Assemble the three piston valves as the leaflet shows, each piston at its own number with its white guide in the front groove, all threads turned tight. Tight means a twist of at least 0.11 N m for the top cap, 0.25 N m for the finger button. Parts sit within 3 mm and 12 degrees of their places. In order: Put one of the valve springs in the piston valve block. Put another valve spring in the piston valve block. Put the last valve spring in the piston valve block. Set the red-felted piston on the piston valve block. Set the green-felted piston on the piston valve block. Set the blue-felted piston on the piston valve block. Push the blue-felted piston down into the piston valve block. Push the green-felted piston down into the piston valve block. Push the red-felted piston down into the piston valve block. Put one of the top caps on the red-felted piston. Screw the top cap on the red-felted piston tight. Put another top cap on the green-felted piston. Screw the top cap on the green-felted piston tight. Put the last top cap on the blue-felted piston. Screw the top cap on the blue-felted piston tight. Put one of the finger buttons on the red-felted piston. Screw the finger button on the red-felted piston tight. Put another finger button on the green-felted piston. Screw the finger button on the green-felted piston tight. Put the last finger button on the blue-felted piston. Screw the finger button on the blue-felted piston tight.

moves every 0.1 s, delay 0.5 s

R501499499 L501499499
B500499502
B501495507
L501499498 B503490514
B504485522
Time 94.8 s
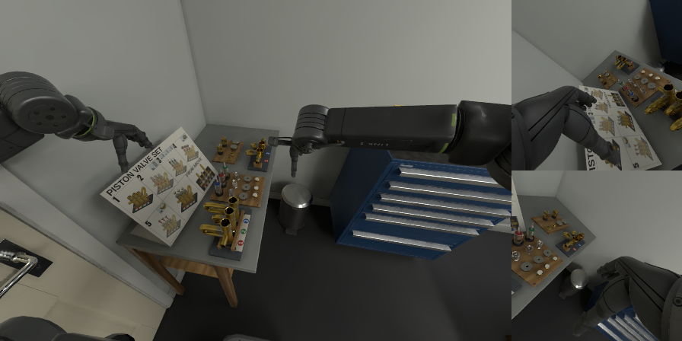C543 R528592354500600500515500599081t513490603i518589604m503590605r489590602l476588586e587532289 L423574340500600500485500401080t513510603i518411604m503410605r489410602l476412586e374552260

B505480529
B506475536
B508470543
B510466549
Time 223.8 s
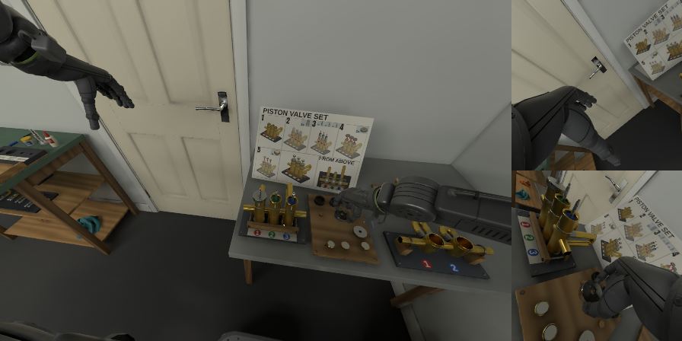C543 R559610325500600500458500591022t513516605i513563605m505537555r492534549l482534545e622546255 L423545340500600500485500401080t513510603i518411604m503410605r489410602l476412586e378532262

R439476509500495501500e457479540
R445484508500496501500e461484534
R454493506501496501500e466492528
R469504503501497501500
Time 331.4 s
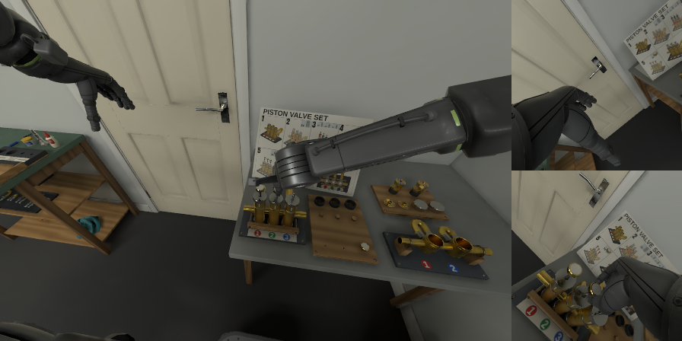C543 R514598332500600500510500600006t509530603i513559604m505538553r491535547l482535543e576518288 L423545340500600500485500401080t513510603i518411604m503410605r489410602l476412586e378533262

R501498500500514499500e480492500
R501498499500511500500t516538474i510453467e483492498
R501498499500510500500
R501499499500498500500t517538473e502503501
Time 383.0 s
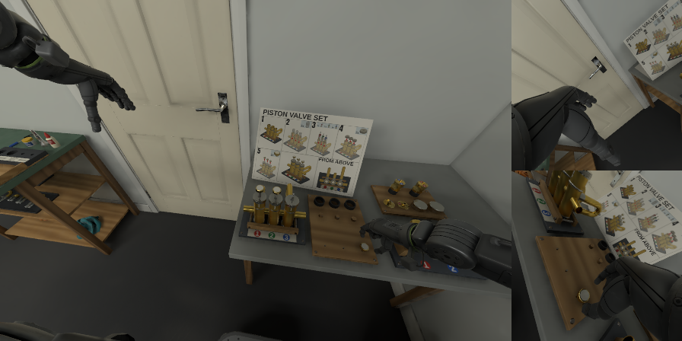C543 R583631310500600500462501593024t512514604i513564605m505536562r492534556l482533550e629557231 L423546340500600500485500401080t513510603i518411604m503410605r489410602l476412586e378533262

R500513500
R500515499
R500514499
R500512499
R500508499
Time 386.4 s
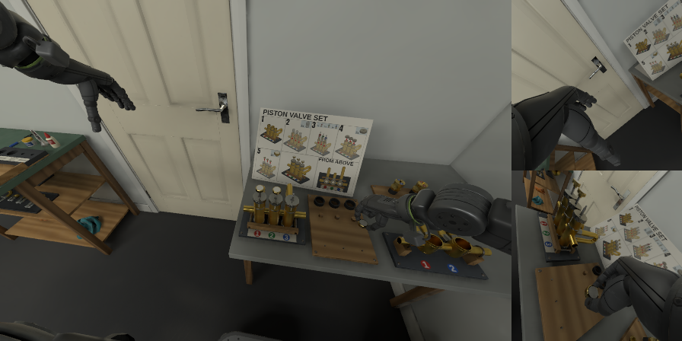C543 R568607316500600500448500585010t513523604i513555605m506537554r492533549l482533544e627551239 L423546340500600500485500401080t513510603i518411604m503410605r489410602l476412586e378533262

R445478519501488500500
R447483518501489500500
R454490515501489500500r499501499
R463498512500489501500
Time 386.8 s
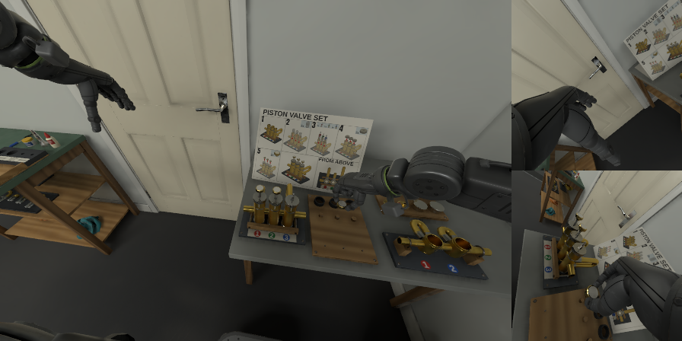C543 R551595322500600500437500578010t513523604i513554605m506537553r492534548l482534544e622543255 L423546340500600500485500401080t513510603i518411604m503410605r489410602l476412586e378533262

R476507507500491501500
R487514504501493501500
R496517500
R500516499e499505503
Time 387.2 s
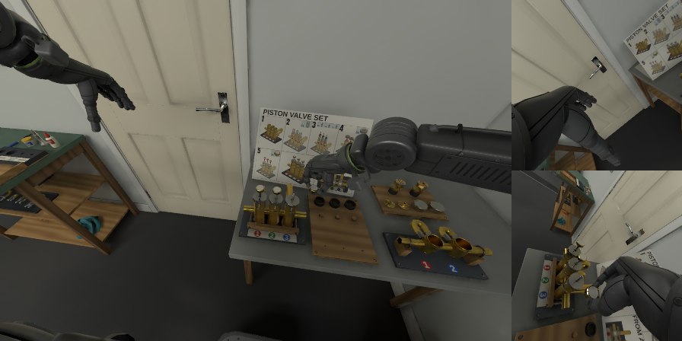C543 R533588329501600500427500569010t513523604i513554605m506537553r492535547l482535543e611537271 L423546340500600500485500401080t513510603i518411604m503410605r489410602l476412586e378533262

R501510499
hold
hold
hold
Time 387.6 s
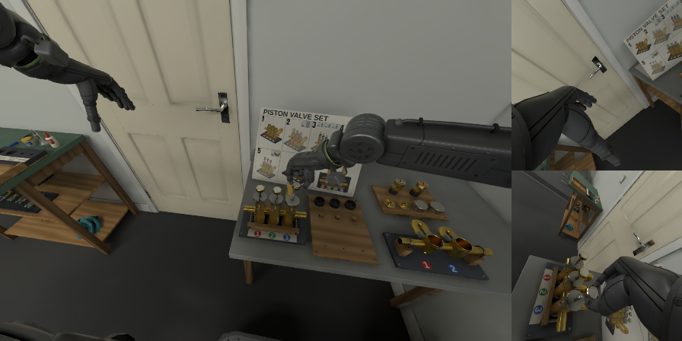C543 R526592331500600500421500562010t513523604i513554605m506537553r491536547l482535543e607539276 L423546340500600500485500401080t513510603i518411604m503410605r489410602l476412586e378533262

hold
hold
hold
R502499498
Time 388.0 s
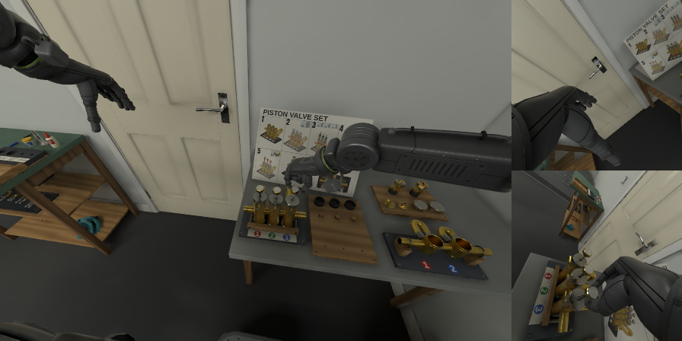C543 R526595331500600500421500562010t513523604i513554605m506537553r491536547l482535543e607540276 L423546340500600500485500401080t513510603i518411604m503410605r489410602l476412586e378533262

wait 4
R500501499
R499501499
R499503499
R500503499
R501504499
R501503498
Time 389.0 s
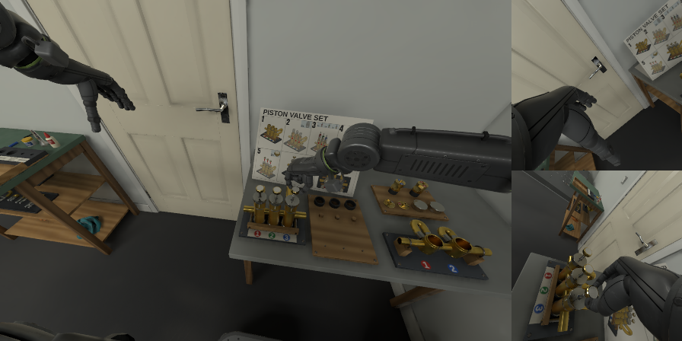C543 R526595331500600500421500562010t513523604i513554605m506537553r491536547l482535543e607540276 L423546340500600500485500401080t513510603i518411604m503410605r489410602l476412586e378533262

R501503498
hold
hold
hold
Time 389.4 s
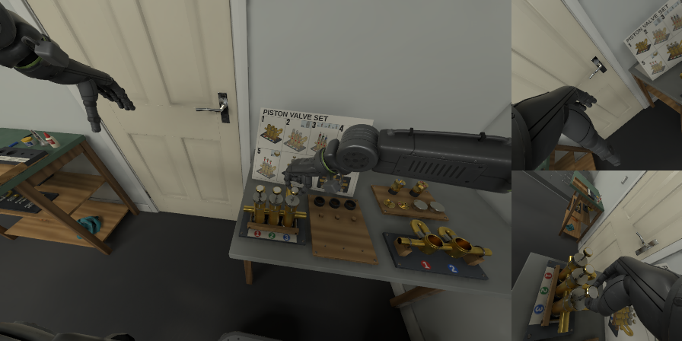C543 R526596331500600500421500562010t513523604i513554605m506537553r491536547l482535543e607540277 L423546340500600500485500401080t513510603i518411604m503410605r489410602l476412586e378533262

hold
R501500499499520500500
R501500499499540500500
R501500498500556500500
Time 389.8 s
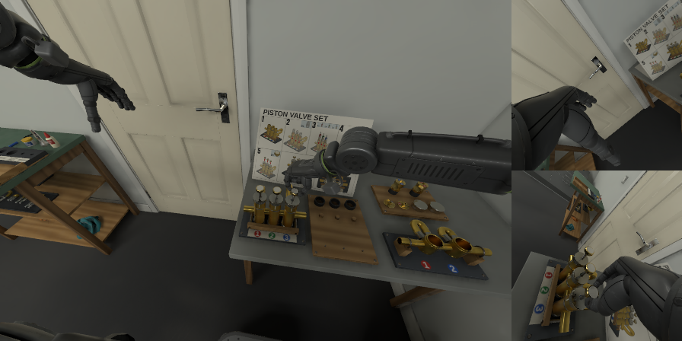C543 R526597331500600501421500562010t513524604i513555605m506537553r491536547l482535543e607541277 L423546340500600500485500401080t513510603i518411604m503410605r489410602l476412586e378533262

R500500499501562500500t500511497
R500500499501563500500e466481523
R500500499501563500500e449463524
R501500499501563499500e434445520
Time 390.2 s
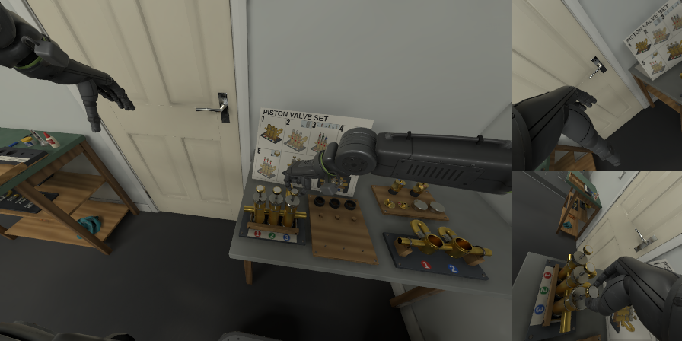C543 R526597331500600499433501575010t512524604i513555605m506537553r491536547l482535543e606539277 L423546340500600500485500401080t513510603i518411604m503410605r489410602l476412586e378533262

R501499499501564499500e421438514
R502499499500564498500t503511498e413441506
R502499499500561498500e418456502
R502499499501544499500
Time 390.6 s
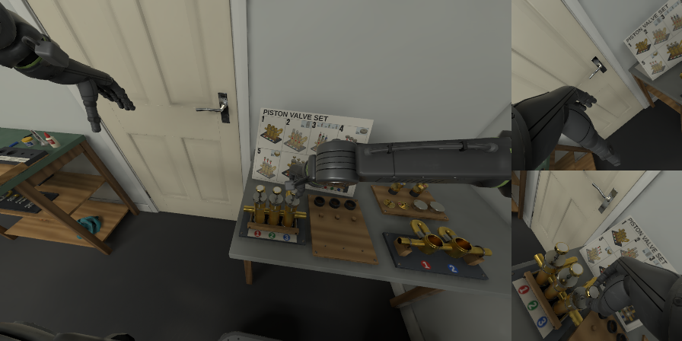C543 R526597331499600499498501600010t511524604i513555605m506537553r491536547l482535543e596533283 L423546340500600500485500401080t513510603i518411604m503410605r489410602l476412586e378533262

Re469490500
hold
Rt504508498i501492498
Rt504505499i501496499m500500501r500500501
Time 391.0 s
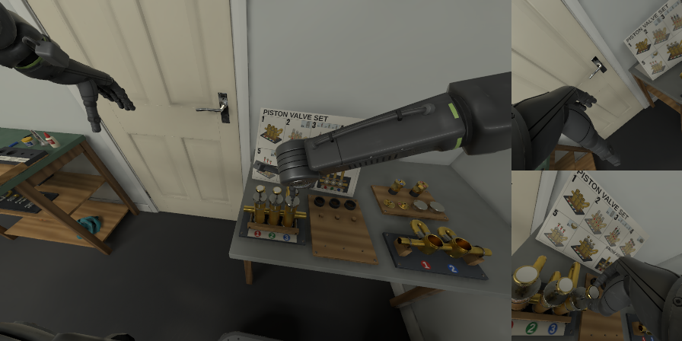C543 R526597331500600499565501576010t511523604i513555605m506537553r491536547l482535543e571514287 L423546340500600500485500401080t513510603i518411604m503410605r489410602l476412586e378533262

Rt503506498m500500502r500500502l500500501
hold
Rt502505499i500496499
Rt501502500i500499500m500500499r500500499
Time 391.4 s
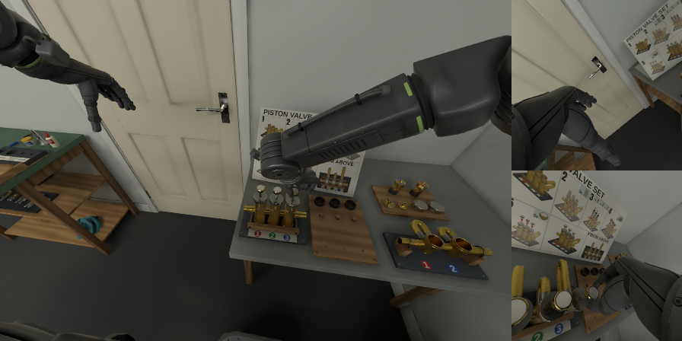C543 R527597331500600501580500561011t511522605i513554605m506537553r491536547l482535543e563511286 L424546340500600500485500401080t513510603i518411604m503410605r489410602l476412586e378533262

Rt500499500i500501500l500500499
Rt500499500
Rt500498500i500502500
Rt500497500i500503500
Rt501494500i500506500m500500501r500500501l501500501
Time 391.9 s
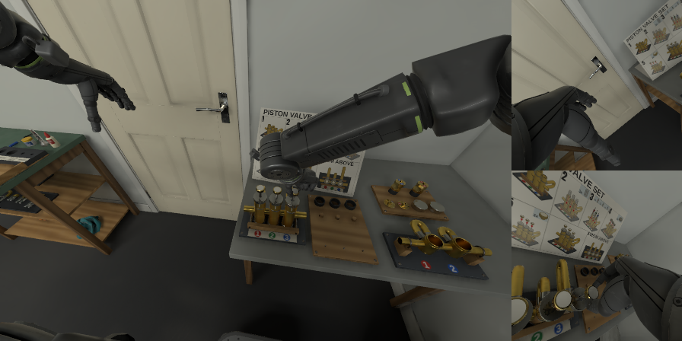C543 R527597331500600500579500561013t512521604i513556605m506537554r491536548l481535543e563511286 L424546340500600500485500401080t513510603i518411604m503410605r489410602l476412586e378533262

Rt501490500i500511500m500499505l500500502
Rt501489500i500513500m500499506r500499505l500499503
Rm500499506r500500504l501498505
Rm500500504r500499502
Rr500500502l501499503
Rm500501502
Rl500500501
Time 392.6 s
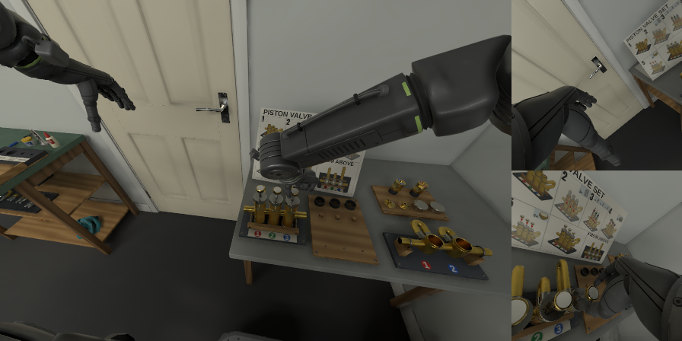C543 R527597331500600500579500561025t512513605i513564605m506537556r491535549l481535544e563511286 L424546340500600500485500401080t513510603i518411604m503410605r489410602l476412586e378533262

R500500498r500500502l500500501
R495499494
R490498489e487494497
R490498485500498500500r500499501e483487493
